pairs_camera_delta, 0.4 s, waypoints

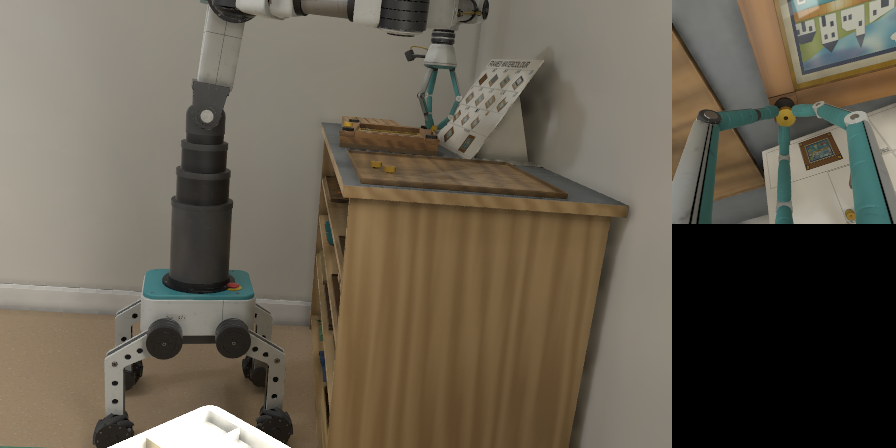R 252 -258 1736, -8 97 23, 75 -9 65, 18, tips 0 -14 199, 14 9 199, -14 9 199. Base. Camera 1016, 8 -97 -23

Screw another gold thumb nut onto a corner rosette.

position x=-1 y=+7 z=+1 grip=-15 thumb thumb_x=+1 thumb_y=+8 thumb_z=-2 index index_x=-23 index_y=-9 index_z=-9 middle middle_x=+19 middle_y=-4 middle_z=-6 | base forward=+0 left=+0 turn_left=+0.0
